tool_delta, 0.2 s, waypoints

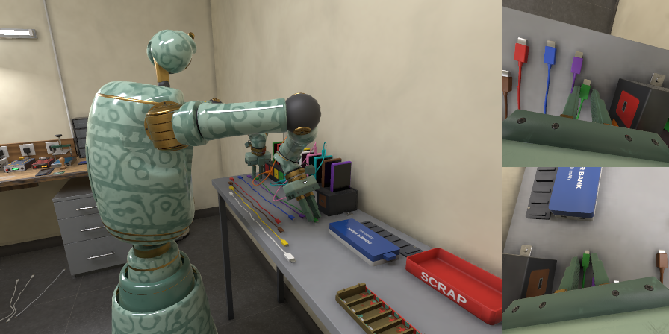R 181 390 811, 33 84 -42, -78 -1 -63, 23. L 14 392 1260, -7 98 18, 94 0 35, 21. Base. Camera 406, -1 26 96, 100 4 0

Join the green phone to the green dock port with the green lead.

R499501501500500499500 L499500501500500500499 B500500500
